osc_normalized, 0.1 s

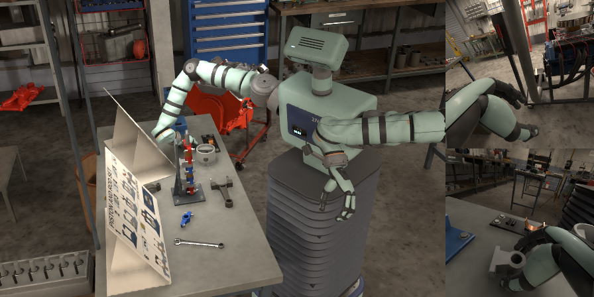R 208 -580 17, -31 -46 -83, -82 57 0, 45, tips 12 10 105, 20 68 105, 6 68 105. L 450 342 337, 48 -1 -88, -1 -100 1, 38, tips 13 -14 105, 20 -65 105, 5 -64 106. Base. Camera 1229 813 1074, -56 -63 -53, -74 67 -2

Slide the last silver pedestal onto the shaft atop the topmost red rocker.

[0.000, 0.000, 0.000, 0.000, 0.000, 0.000, 0.04, -0.001, 0.045, 0.000, 0.000, -0.032, 0.000, 0.000, -0.031, 0.000, 0.000, 0.000, 0.000, 0.000, 0.000, 0.000, 0.06, 0.000, 0.000, 0.000, 0.000, 0.000, 0.000, 0.000, 0.000, 0.000, 0.000, 0.000, 0.000]
